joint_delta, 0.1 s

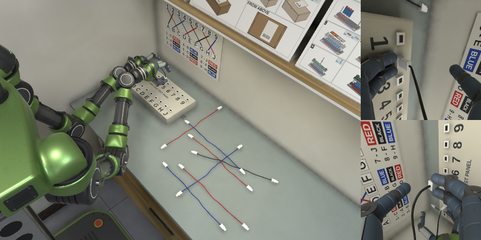R joints -44 36 79 111 49 59, 713 184 198, 78 1 -63, -63 1 -78, 30, tips 0 -24 145, 12 23 146, -12 23 147. L joints 16 19 86 49 -18 133, 780 370 91, 79 4 -61, 61 2 79, 78, tips 0 52 145, 12 -43 146, -12 -43 146. Torso joints 519. Base. Camera 10 -735 1218, 43 49 -76, 76 -65 0

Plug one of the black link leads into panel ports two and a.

R500501497500500501499t500499501i500499501m500500500 L501493509494496505527t500500501i500475497m500474497 B500500500
